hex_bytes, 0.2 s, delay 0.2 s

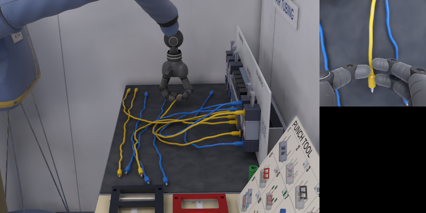R 45 786 1862, 3 100 3, -88 1 47, 3, tips 0 -15 160, 15 7 162, -15 14 160. Base. Camera 821, -1 40 92, 100 3 0

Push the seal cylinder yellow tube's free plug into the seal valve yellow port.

800800800800800800FF8800800800800800800800800800800800800
